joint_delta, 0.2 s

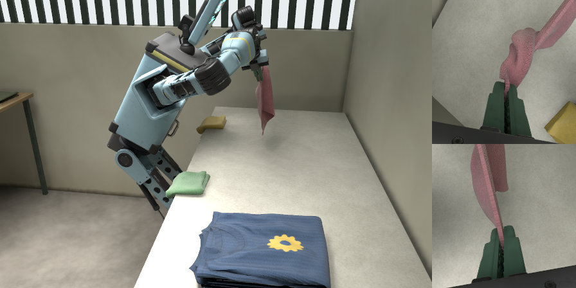R joints 145 44 -83 115 110 -75 -14, 452 -93 1146, 27 44 -86, 96 -7 26, 3. L joints 143 39 -70 113 101 -102 7, 450 141 1184, 39 -12 -91, -88 -35 -33, 3. Torso joints 385. Base. Camera 454 -1663 1540, -11 90 -41, 99 12 0

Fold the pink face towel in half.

R523486496494498464499497 L497510498508504507443498 B500500500
